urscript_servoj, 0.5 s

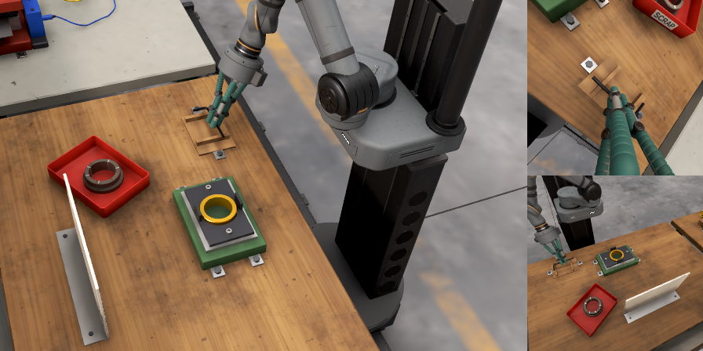R joints -42 118 37 122 43 42 131, 385 -161 42, 46 15 -88, 89 1 46, 12. Torso joints 780. Base. Camera 820 1041 1209, -30 -61 -73, -92 38 6
servoj([-0.7267, 2.0666, 0.6425, 2.1337, 0.7530, 0.7356, 2.2875])
rq_move(231)
set_torso([0.780])
set_base([0.000, 0.000, 0.0000])

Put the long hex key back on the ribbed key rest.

servoj([-0.7629, 2.0847, 0.6931, 2.1286, 0.8427, 0.6814, 2.2354])
rq_move(207)
set_base([0.000, 0.000, -0.0003])
